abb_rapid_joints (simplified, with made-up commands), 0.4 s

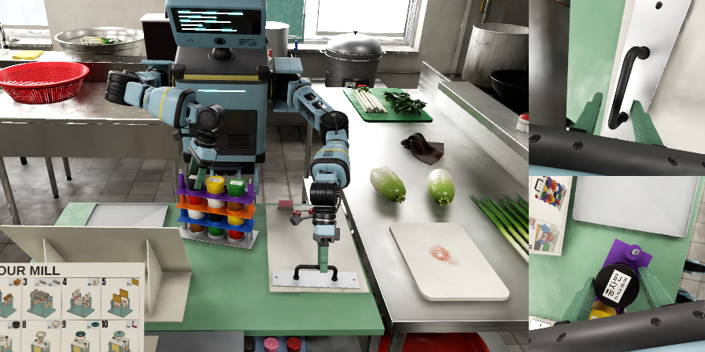R joints 124 12 -105 88 -85 93 -40, 503 -70 1050, 11 -27 -96, -92 -39 0, 60. L joints 100 28 -101 47 82 -44 -67, 741 307 903, 52 -2 -85, -85 4 -52, 42. Torso joints 471. Base. Camera 1737 84 1733, -88 4 -47, 4 100 3
T_ROB_R: MoveAbsJ [124.0,12.3,-104.6,88.0,-84.6,92.9,-39.9], v10, fine, tool0;
T_ROB_R: g_MoveTo 60.4;
T_ROB_L: MoveAbsJ [99.7,28.0,-100.7,47.3,82.1,-44.5,-66.7], v10, fine, tool0;
T_ROB_L: g_MoveTo 41.7;
Set_torso [471.0];
Set_base [0.0,0.0,0.0];

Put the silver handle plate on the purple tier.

T_ROB_R: g_MoveTo 66.0;
T_ROB_L: g_MoveTo 0.2;
Set_base [-0.2,0.0,0.0];
